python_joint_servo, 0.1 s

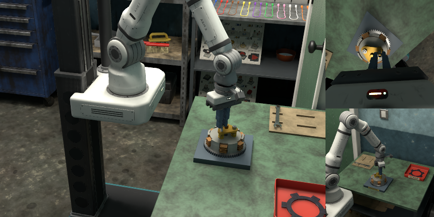R joints 25 23 122 0 35 -158, 451 -187 125, -1 0 -100, -73 -68 0, 12. Torso joints 509. Base. Camera 555 -1464 890, -20 85 -49, 97 24 1
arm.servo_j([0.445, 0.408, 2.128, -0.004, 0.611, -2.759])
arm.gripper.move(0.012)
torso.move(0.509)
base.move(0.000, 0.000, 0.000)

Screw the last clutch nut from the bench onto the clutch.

arm.servo_j([0.443, 0.417, 2.132, -0.003, 0.598, -2.756])
arm.gripper.move(0.000)
